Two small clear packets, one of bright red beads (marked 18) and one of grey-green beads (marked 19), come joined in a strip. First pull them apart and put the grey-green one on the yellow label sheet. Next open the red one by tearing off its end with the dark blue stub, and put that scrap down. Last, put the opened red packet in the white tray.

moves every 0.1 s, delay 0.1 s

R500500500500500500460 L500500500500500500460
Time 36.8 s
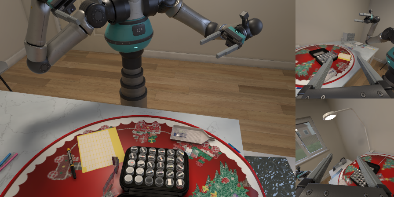C537 R460555424575508435438543434080e394615460 L558601460416517448446479581080e582618547

R503500495500501500460 L497502498500500499460
R509501488501502501460 L493504496500500498460
R518504478501504502460 L489506494501500498500
R525508468502506503466 L486508492501499497500
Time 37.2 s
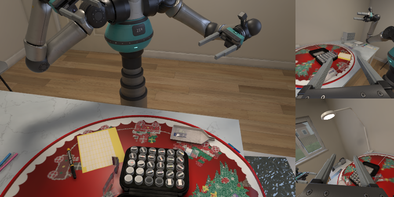C537 R464556419573510432436543437048e393612460 L556603458416519448445480581071e582619546

R530511461502507503500 L482511489501499496463
R530514457501507503500 L478514487502499495500
R528518457500507504500 L475516486502499495500
R525522458499507504500 L473516485502499494500
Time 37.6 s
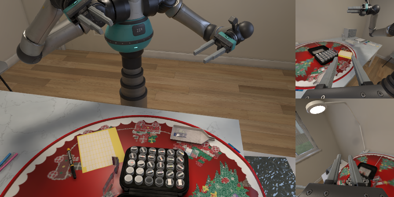C537 R477562401565515426427541445023e389598457 L546609453419525448443482580035e580621544

R521527460498506504500 L472517484502499494500
R517531462498505504500 L473516484502499494500
R511535467497503504500 L473516485502498494500
R505537472496502505500 L473516485502498494500
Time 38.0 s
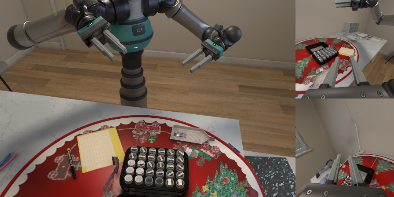C537 R484573386559516421421535449023e388586455 L536615447422533447440484579034e579623540

R499541476496501505500 L473517485502499493500
R495543480495499505500 L474516484502499493500
R491547485495498505500e498537506 L474516484502499494500
R486550488495497506500 L473516485502499494500
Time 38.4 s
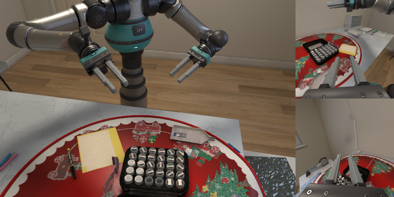C537 R482593376558515420419525446023e388589456 L523623439427543447437488577034e576624532

R483550492495495506500 L473516485502499494500
R480550496495494506500 L473516485502498494500
R479551500495492506500 L473516485502498494500
R479550503496491506500 L474516485501499494500
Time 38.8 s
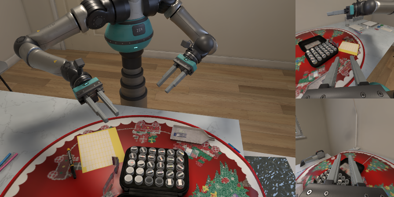C537 R474615374564514424423513438023e385602464 L511630432432551447435491575034e571626523

R479548505497489507500 L474516484501499494500
R480547506497488507500 L474516484502498494500
R481545508498486507500 L474516485502498494500
R483544509500485507500 L474516486502499493500
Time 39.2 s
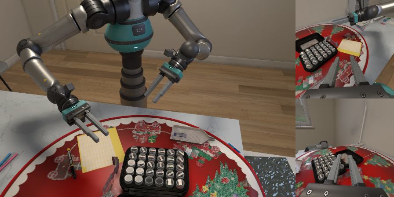C537 R465636376575518436434503425023e384605468 L499637426438558447433495574034e564627514

R486541510501484508500 L476515486502499494500
R490536509502484509500 L478514487502499495500
R493532509503484510500 L483511490501499496500e480505487
R495527508503484510500 L488507493501499497500e482507492
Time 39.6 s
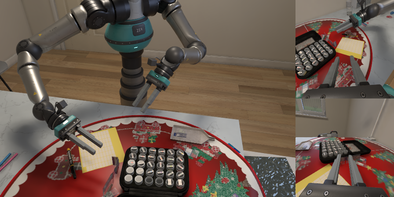C537 R460652380585530456454498411023e387603463 L490643420444564448432499573034e555627506

R498523507503484511500 L491505495501499498500e485506495
R501520506504485511500 L492505496500500498500e487504496
R503517505504487511500 L495503497e491503497
R504513504504488510500
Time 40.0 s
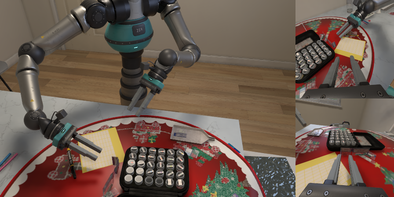C537 R460661383586545477476497403023e392604456 L486645418445566448432501573034e550629504

R504508502503491508500 L500500500
R504504501502494506500
R502502501
hold
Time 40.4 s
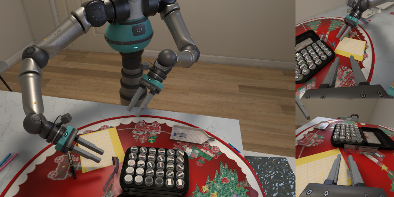C537 R462663384584553487486498401023e396605452 L486645418446566448432500573034e550629504

hold
hold
hold
R501500500e501506502
Re502512505
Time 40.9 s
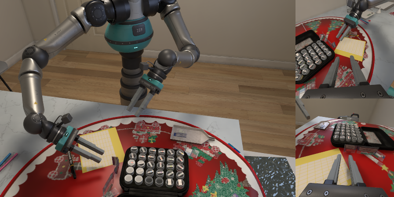C537 R462663384584553487485498401023e396606453 L486645418445566448432500573034e550629504

Re503516506 L500501500
Re503516507
Re505519507
R500500501e507520507
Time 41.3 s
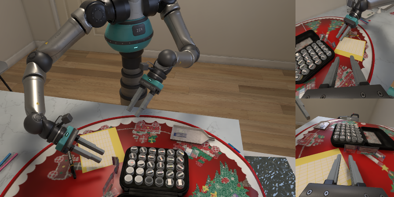C537 R462663384584553486485498401023e397611455 L486645418445566448432500573034e550629504

Re509520506
R500501500e511520505
Re514520504
Re515520504
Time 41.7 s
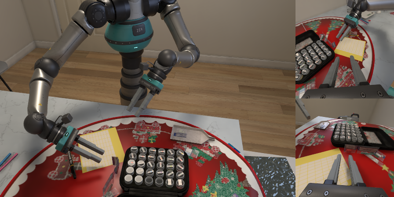C537 R462664384584553487485498401023e401620458 L486645418445566448432500573034e550629504

Re517519503
Re519518502
R500500501e517515501
R500501501501500500500
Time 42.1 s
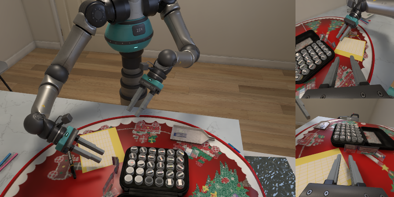C537 R462663384584553486485497401023e410630459 L486645418445566448432500573034e550629504

hold
hold
hold
R505502500499500500490
R510504500
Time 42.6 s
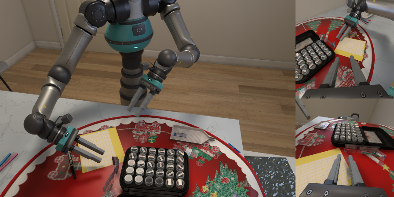C537 R462664384584553487485498401023e411630459 L486645418445566448432500573034e550629504

R514507500500500499500
R516508498
R516510498
R515509498
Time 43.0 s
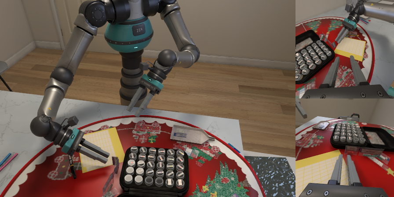C537 R468667383584552486485498401013e414632459 L486645418445566448432500573034e550629504

R511507498
R507505499
R504503500
hold
